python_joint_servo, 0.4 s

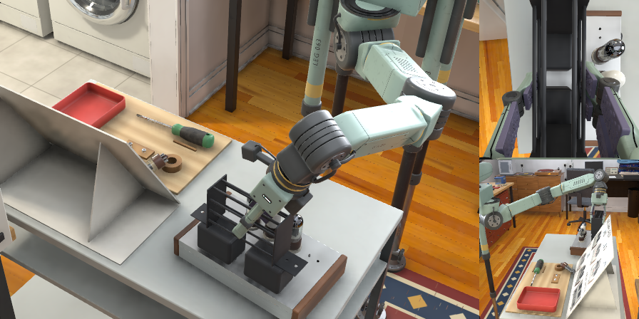R joints -40 102 74 58 63 104 73, 826 18 160, -8 -42 -91, -98 18 0, 49. Torso joints 608. Base. Camera 1632 356 1037, -69 -32 -65, -45 89 4
arm.servo_j([-0.706, 1.776, 1.288, 1.019, 1.094, 1.814, 1.270])
arm.gripper.move(0.049)
torso.move(0.608)
base.move(0.000, 0.000, 0.000)

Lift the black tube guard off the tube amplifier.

arm.servo_j([-0.707, 1.774, 1.289, 1.021, 1.096, 1.812, 1.271])
arm.gripper.move(0.064)
